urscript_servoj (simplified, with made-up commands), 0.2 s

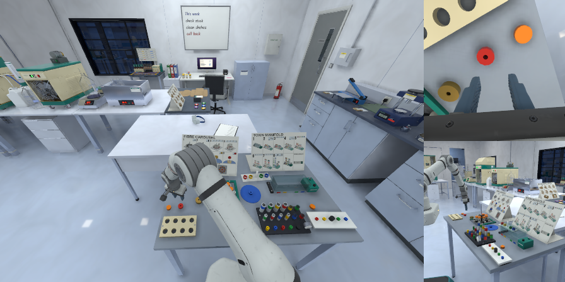R joints -57 56 88 -8 34 -113, 410 499 77, 9 -1 -100, 7 100 -1, 40. Torso joints 592. Base. Camera 7 175 857, 77 22 -60, 28 -96 0
servoj([-0.9885, 0.9719, 1.5398, -0.1416, 0.5961, -1.9692])
rq_move(163)
set_torso([0.592])
set_base([0.000, 0.000, 0.0000])

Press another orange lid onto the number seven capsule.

servoj([-1.0416, 1.0431, 1.4446, -0.0520, 0.6421, -2.0692])
set_base([0.000, 0.000, 0.0002])
